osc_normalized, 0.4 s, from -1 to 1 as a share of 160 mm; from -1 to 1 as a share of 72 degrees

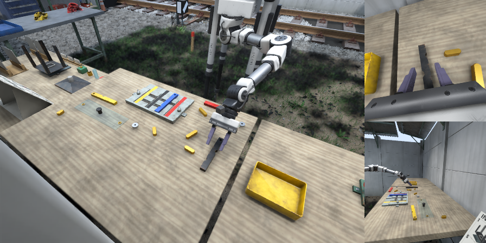R 928 235 49, 72 -2 -70, -2 -100 0, 48. Base. Camera 1380 357 615, -61 -38 -70, -52 85 0

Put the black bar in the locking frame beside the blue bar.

[0.082, 0.006, -0.133, 0.005, -0.001, 0.006, 0.13, 0.000, 0.000, 0.000]
